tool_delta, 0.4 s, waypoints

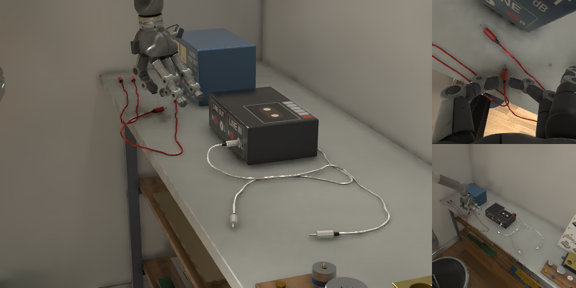R -150 521 1763, 6 100 6, 70 0 -71, 16, tips 0 -21 158, 30 123 159, 0 19 160, -30 125 157. Base. Camera 571, 0 35 94, 100 1 0

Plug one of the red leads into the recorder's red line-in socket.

R488504528498500526501t500500500i500503498m500501500r500500500 B500500500
